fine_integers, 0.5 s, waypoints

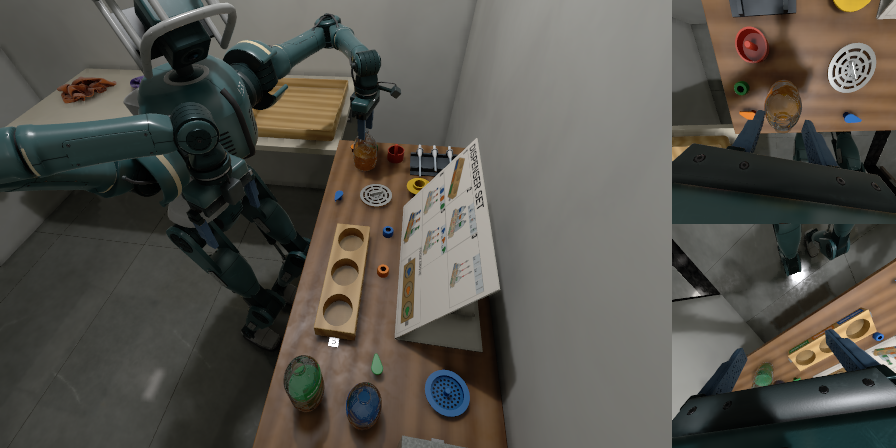R 290 -240 1132, 1 0 -100, 12 99 0, 110. L 345 319 998, -1 0 -100, 0 -100 0, 52. Base. Camera 683 -545 1624, -31 57 -76, 90 42 -5
29034,-23984,113191,1921,31296,-9,11000,34493,31929,99793,31399,45,-86,5250,0,0,0

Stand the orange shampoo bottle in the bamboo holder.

29029,-23987,113190,1921,31296,-7,11000,34453,31928,99742,31396,46,-59,2230,-5,-2,0
